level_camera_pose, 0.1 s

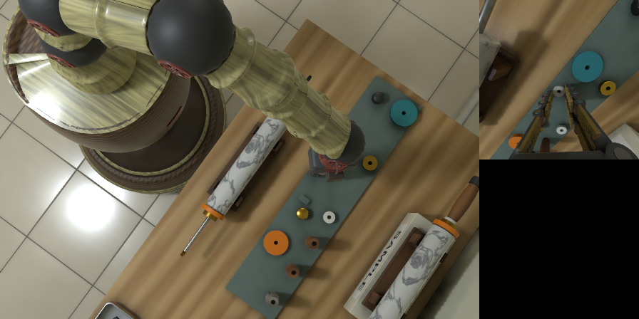R 183 1321 97, 2 99 -11, 100 -1 9, 26. Base. Camera 1352, -1 100 9, 100 1 0
R546830274502599489600499509026 B500500500

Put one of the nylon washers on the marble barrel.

R545826274501599490600500509021
